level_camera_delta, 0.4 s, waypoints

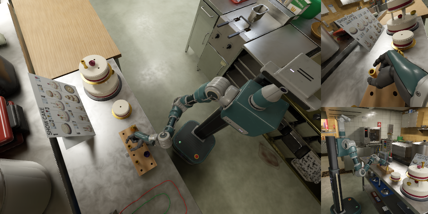R -110 905 144, -68 54 -50, -59 0 80, 23, tips 15 21 124, 15 74 126, 7 43 74, -10 40 66, -22 39 60. Base. Camera 1822, 7 91 40, 100 -8 0

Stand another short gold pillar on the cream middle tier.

R500500500500500500491t500506500i500492500m500500499r500500500l500500499
